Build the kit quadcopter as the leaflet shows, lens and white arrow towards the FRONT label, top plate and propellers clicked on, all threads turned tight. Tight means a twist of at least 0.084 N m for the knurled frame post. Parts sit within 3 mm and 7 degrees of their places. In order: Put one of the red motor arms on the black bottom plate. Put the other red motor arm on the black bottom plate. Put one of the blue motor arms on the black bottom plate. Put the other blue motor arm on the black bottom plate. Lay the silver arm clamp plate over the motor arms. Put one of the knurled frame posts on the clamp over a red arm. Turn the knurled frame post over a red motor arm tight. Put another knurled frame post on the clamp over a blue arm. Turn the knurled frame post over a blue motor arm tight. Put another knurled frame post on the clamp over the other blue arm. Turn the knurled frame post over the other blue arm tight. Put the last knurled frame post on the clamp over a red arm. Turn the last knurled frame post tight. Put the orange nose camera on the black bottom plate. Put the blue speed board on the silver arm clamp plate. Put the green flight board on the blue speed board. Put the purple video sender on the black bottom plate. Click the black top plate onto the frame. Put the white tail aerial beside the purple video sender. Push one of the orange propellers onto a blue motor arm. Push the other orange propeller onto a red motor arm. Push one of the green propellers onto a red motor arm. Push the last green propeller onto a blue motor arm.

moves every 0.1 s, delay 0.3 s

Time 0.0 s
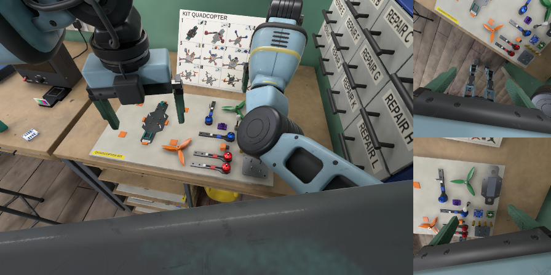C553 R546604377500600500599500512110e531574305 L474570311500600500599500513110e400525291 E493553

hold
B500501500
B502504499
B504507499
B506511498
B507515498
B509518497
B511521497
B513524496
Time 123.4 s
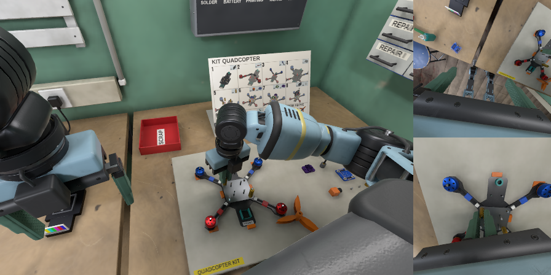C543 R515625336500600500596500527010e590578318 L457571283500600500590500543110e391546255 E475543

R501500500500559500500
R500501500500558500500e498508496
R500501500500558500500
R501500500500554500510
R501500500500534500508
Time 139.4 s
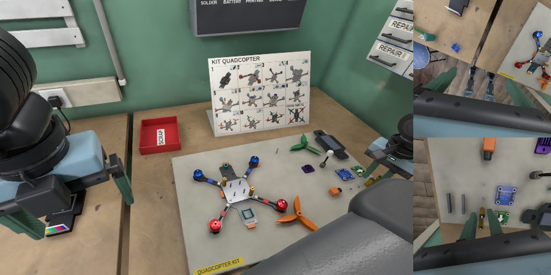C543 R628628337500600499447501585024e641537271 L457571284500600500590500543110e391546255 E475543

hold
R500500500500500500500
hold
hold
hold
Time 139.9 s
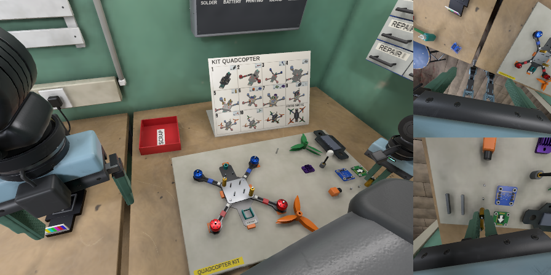C543 R628628337500600500447500585011e641537271 L457571284500600500590500543110e391546255 E475543

R500489500500499500500
R496479500500496500500
R480476501500485500500
R461479501500473500500
R449485502500466500500
R445491502500465500500
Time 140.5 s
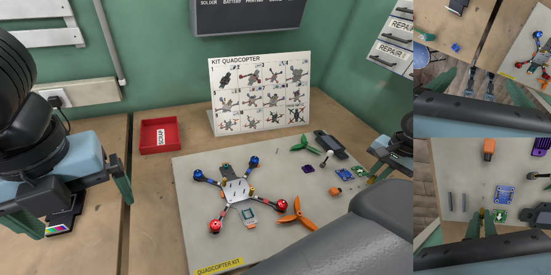C543 R626623337500600500443500582010e642535269 L456571284500600500590500543110e391546255 E475543

R444496502500465500500
R444498502500466500500
R443500502500466501500
R443500502500465501500
R444500501500465500500
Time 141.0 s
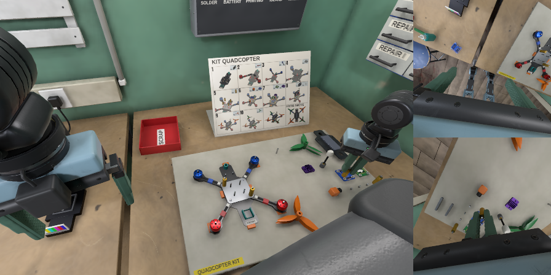C543 R599617338500600500406500533010e639540278 L457571284500600500590500543110e391546255 E475543

R444500501500465500500
R444501502500466500500
R444501502500466500500e469521537
R444501502500465500500
R444501501500465500500
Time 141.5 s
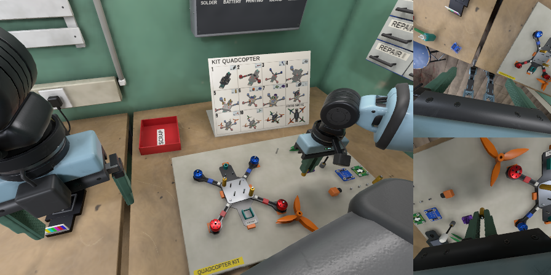C543 R568617339500600500405500468010e629553296 L457571284500600500590500543110e391546255 E475543

R445505501500466500500
R449507501500469500500
R463510501500477500500
R478511501500485501500
R491508500500493501500
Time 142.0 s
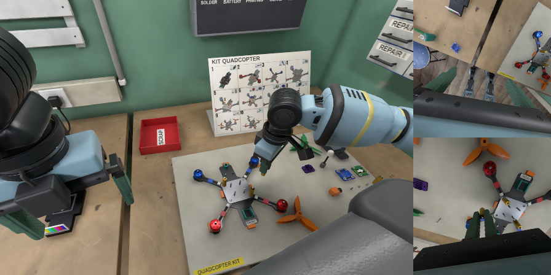C543 R538618340501600500443500418010e608563314 L457571284500600500590500543110e391546255 E475543

hold
hold
R500500500500500500500
hold
R500501500
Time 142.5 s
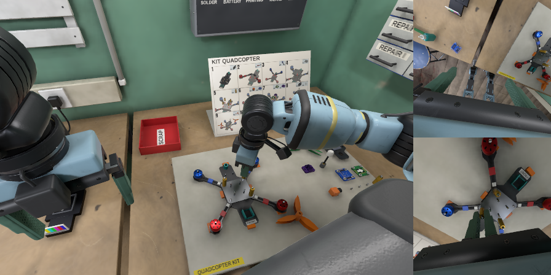C543 R530621340500600500460500408010e603566316 L457571284500600500590500543110e391546255 E475543

R500502500
R500505500500499500500
R500506500
R500506500500500500500
R500505500
R500503500
